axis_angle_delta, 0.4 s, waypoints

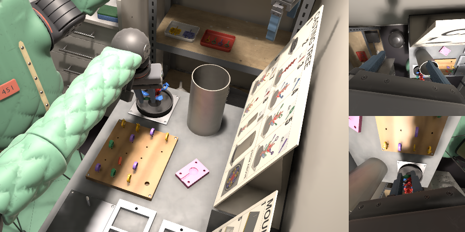R 495 160 117, 4 23 -97, -83 -53 -16, 22. L 721 416 321, 0 0 -100, 0 -100 0, 110. Camera 950 -413 899, -35 55 -76, 81 58 5

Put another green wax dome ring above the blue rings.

right position: -1.7 3.3 -0.6; rotation: 0.06 0.54 -0.84 19.0; gripper: 2.1
left position: 0.0 0.0 0.0; rotation: 0.24 -0.95 -0.19 0.1
